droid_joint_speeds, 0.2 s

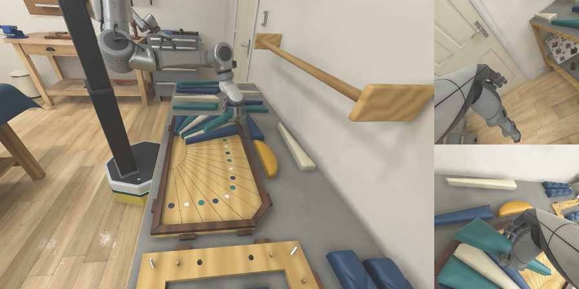R joints -25 46 18 103 29 -80 73, 287 -711 930, -3 24 -97, 16 -96 -24, 34, tips 14 24 134, 25 74 135, 7 74 135, -12 74 131. L joints 30 88 -79 118 9 -18 69, 481 398 974, 0 0 -100, -91 42 0, 104, tips 9 10 133, 25 -112 135, 6 -113 135, -11 -113 131. Torso joints 911. Base. Camera -171 -1232 1296, 48 63 -61, 82 -58 5

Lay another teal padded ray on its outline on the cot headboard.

[0.02, -0.17, 0.37, -0.27, 0.25, -0.48, 0.64, 0.82, 0.000, 0.000, 0.000, 0.000, 0.000, 0.000, 0.000, 0.000, 0.000, 0.000, 0.000, 0.000, 0.01, 0.01, -0.01, 0.01, 0.01, 0.00, 0.00, 0.00, 0.000, 0.000, 0.000, 0.000, 0.000, 0.000, 0.000, 0.000, 0.000, 0.000, 0.000, 0.000, -0.006, 0.000, 0.000, 0.00]
